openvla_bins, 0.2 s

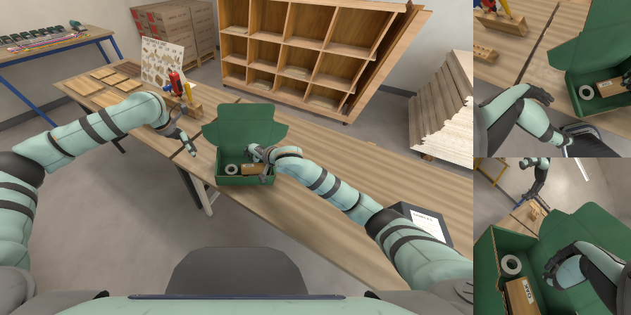R 51 3 624, -19 38 91, -55 -80 22, 5, tips 13 33 103, 18 49 104, 3 50 104. L -153 -20 559, 53 79 30, 23 21 -95, 66, tips 13 0 105, 17 -78 105, 3 -79 105. Base. Head 0 49. Camera 609, 0 -62 -78

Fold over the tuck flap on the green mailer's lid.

132 131 131 131 125 130 44 127 119 131 128 133 130 128 131 130 132 123 125 99 118 94 208 128 128 128 128 128 128 128 128 128 128 128 128 128 128
